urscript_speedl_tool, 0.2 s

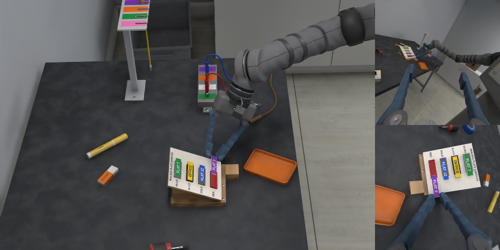R 7 1201 1084, -40 84 -37, -91 -42 2, 14. L 399 975 689, -44 11 89, 84 -32 45, 124. Camera 1242, -4 71 70, 100 5 0

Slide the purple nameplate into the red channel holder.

speedl(in_tool([0.000, 0.000, 0.000, 0.00, 0.00, 0.00]), a=5) # right
rq_move(197) # right
speedl(in_tool([0.000, 0.000, 0.000, 0.00, 0.00, 0.00]), a=5) # left
rq_move(0) # left
